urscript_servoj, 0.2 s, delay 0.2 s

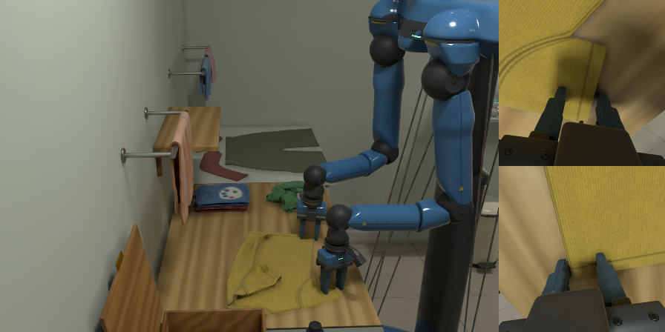R joints -28 -11 104 -2 -91 -50, 341 -85 14, 4 -1 -100, 98 -21 4, 38. L joints -2 -18 110 -1 -90 -67, 331 212 14, 4 1 -100, -93 -37 -4, 42. Torso joints 756. Base. Camera 663 1422 901, -7 -92 -38, -100 8 -1
servoj([-0.4895, -0.1951, 1.8196, -0.0327, -1.5948, -0.8670]) # right
rq_move(152) # right
servoj([-0.0264, -0.3113, 1.9179, -0.0138, -1.5700, -1.1704]) # left
rq_move(140) # left
set_torso([0.756])
set_base([0.000, 0.000, 0.0000])

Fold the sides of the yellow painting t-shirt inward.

servoj([-0.4804, -0.1917, 1.8122, -0.0317, -1.5841, -0.8754]) # right
rq_move(179) # right
servoj([-0.0311, -0.3065, 1.9112, -0.0213, -1.5619, -1.1655]) # left
rq_move(172) # left
set_base([0.000, 0.000, 0.0002])
